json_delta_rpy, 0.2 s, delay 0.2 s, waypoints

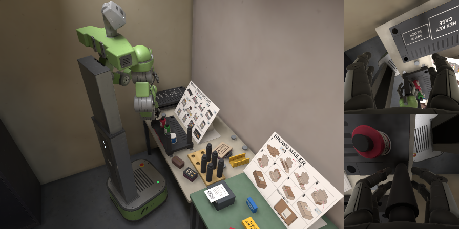R 274 50 825, 0 0 -100, -96 26 0, 40, tips 18 -28 147, 18 28 147, -18 28 147, -18 -28 147. L 420 289 999, 0 0 -100, 77 -64 0, 126, tips 18 74 147, 18 -74 147, -18 -74 147, -18 74 147. Base. Camera -517 -1230 2022, 48 62 -62, 78 -63 -3

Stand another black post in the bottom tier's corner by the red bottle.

{"right": {"position": {"x": -1.3, "y": -1.6, "z": 22.0}, "rotation": {"roll": -0.5, "pitch": -0.1, "yaw": 0.0}, "thumb": {"thumb_x": 0.0, "thumb_y": 0.0, "thumb_z": 0.1}, "index": {"index_x": 0.0, "index_y": -0.1, "index_z": 0.1}, "middle": {"middle_x": 0.0, "middle_y": -0.1, "middle_z": 0.1}, "ring": {"ring_x": 0.0, "ring_y": -0.3, "ring_z": 0.2}}, "left": {"position": {"x": 2.0, "y": -0.1, "z": 0.8}, "rotation": {"roll": 0.0, "pitch": 0.1, "yaw": 0.0}}, "base": {"forward": -0.4, "left": -0.5, "turn_left": 0.0}}
